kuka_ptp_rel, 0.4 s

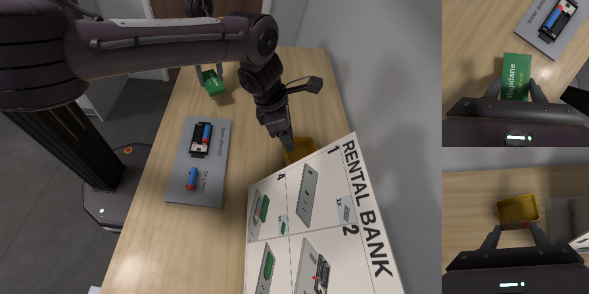R joints 96 18 -111 65 -55 -8 -44, 704 -110 106, 47 1 -88, 4 -100 0, 64. L joints 73 52 -82 111 -68 -11 -96, 469 126 74, 17 -29 -94, -87 -50 0, 56. Torso joints 709. Base. Camera 575 -464 545, -7 56 -82, 99 12 -1

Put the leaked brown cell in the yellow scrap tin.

R: PTP_REL {A1 -3.92, A2 -5.65, A3 -1.69, A4 -13.90, A5 4.76, A6 3.81, A7 -6.02}
R: GRIP(58.1)
L: PTP_REL {A1 0.00, A2 0.05, A3 0.01, A4 0.14, A5 -0.01, A6 -0.05, A7 0.08}
L: GRIP(46.1)
